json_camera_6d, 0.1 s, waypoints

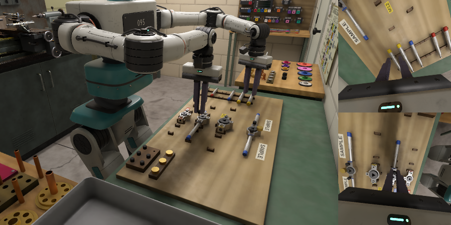R 112 -11 901, -1 90 44, -90 -19 38, 12. L 363 -94 1101, 0 90 44, -68 -33 66, 30. Base. Camera 483, 0 -90 -45
{"right": {"position": [0.112, -0.011, 0.901], "rotation": [-0.431, 0.397, -0.810, -0.902, -0.195, 0.384], "gripper": 0.012}, "left": {"position": [0.363, -0.094, 1.101], "rotation": [-0.733, 0.302, -0.610, -0.681, -0.326, 0.656], "gripper": 0.030}, "base": [0.000, 0.000, 0.000]}

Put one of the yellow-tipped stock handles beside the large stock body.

{"right": {"position": [0.115, -0.007, 0.907], "rotation": [-0.431, 0.397, -0.810, -0.902, -0.193, 0.386], "gripper": 0.007}, "left": {"position": [0.377, -0.099, 1.122], "rotation": [-0.494, 0.385, -0.779, -0.869, -0.220, 0.443], "gripper": 0.030}, "base": [0.000, 0.000, 0.000]}
